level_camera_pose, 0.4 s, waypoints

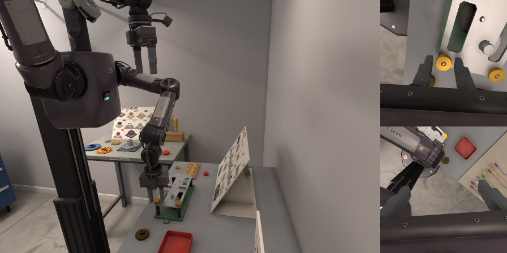R -142 16 680, 0 100 0, 54 0 -84, 110. L -167 536 724, -1 100 0, 100 1 -6, 34. Base. Camera 622, -2 30 95, 100 5 0
R465504420500600500554500416110 L458634431499600500600501494034 B500500500

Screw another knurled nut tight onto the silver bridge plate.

L458632431500600500600500494034
